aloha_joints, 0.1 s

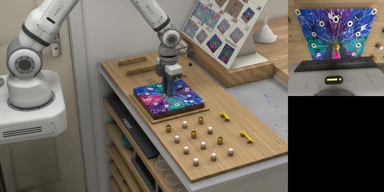R joints 1 35 112 0 34 165, 553 -10 64, -1 0 -100, 23 -97 0, 22. Torso joints 555. Base. Camera 115 -1494 952, 20 84 -51, 97 -24 -2
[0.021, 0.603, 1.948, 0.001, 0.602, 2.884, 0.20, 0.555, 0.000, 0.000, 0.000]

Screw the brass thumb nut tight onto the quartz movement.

[0.021, 0.604, 1.947, 0.001, 0.602, 2.883, 0.34, 0.555, 0.000, 0.000, 0.000]
